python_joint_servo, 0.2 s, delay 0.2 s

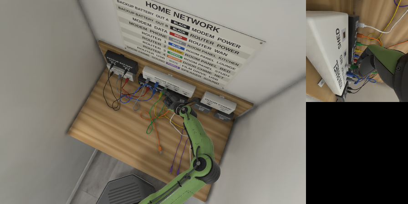R joints -34 117 86 22 -75, 606 -461 993, 93 36 -7, -7 -2 -100, 1, tips 15 35 124, 16 58 125, 7 45 62, -10 43 55. Torso joints 595. Base. Camera 235 -288 2063, 30 -8 -95, -29 -96 -1
arm.servo_j([-0.599, 2.047, 1.500, 0.391, -1.318])
arm.gripper.move(0.001)
arm.move_thumb(0.015, 0.035, 0.124)
arm.move_index(0.016, 0.058, 0.125)
arm.move_middle(0.007, 0.045, 0.062)
arm.move_ring(-0.010, 0.043, 0.055)
torso.move(0.595)
base.move(0.000, 0.000, 0.000)

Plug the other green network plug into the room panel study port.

arm.servo_j([-0.620, 2.079, 1.486, 0.367, -1.295])
arm.gripper.move(0.000)
arm.move_thumb(0.019, 0.049, 0.120)
arm.move_index(0.018, 0.046, 0.121)
arm.move_ring(-0.010, 0.042, 0.056)
